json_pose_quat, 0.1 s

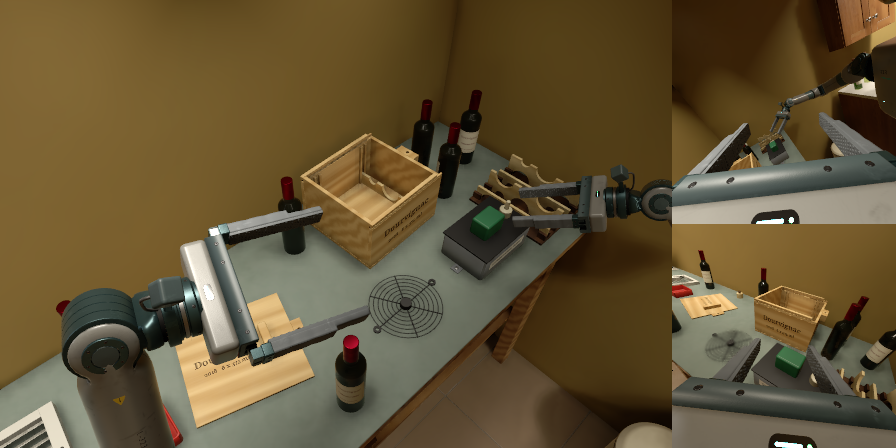R 706 -336 211, 67 62 -41, 68 -73 0, 86. L 513 207 528, 3 -99 -14, -96 1 -27, 128. Base. Camera 178 348 989, 62 -27 -73, -42 -91 -2
{"right": {"position": [0.706, -0.336, 0.211], "rotation": [0.198, -0.781, -0.308, -0.506], "gripper": 0.086}, "left": {"position": [0.513, 0.207, 0.528], "rotation": [0.387, 0.463, -0.597, 0.529], "gripper": 0.128}, "base": [0.000, 0.000, 0.000]}

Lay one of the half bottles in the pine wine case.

{"right": {"position": [0.715, -0.346, 0.189], "rotation": [0.199, -0.783, -0.313, -0.500]}, "left": {"position": [0.512, 0.208, 0.528], "rotation": [0.387, 0.462, -0.597, 0.529]}}
